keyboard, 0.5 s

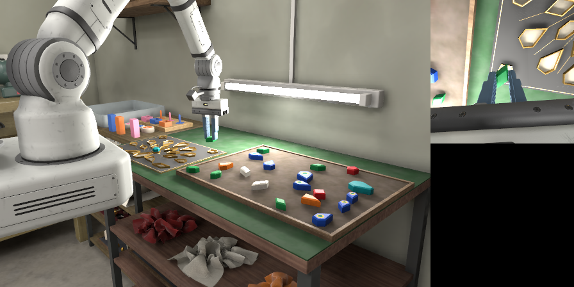R -22 287 1124, 1 100 0, -85 1 52, 18. Base. Camera 355, -1 27 96, 100 3 0

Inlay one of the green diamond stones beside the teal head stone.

> a111 f1 w53 k1 q13 x9
